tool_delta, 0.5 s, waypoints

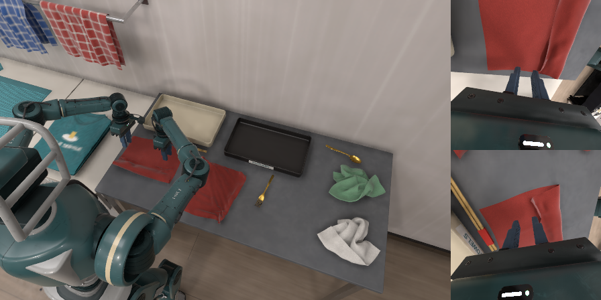R -278 1068 692, -7 97 -23, -34 -24 -91, 26. L -464 1062 759, -8 97 -24, -32 -25 -91, 24. Base. Camera 1122, -2 83 56, 100 3 0

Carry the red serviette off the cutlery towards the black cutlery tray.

R504452495529501500503 L523452494529500500504 B500500500
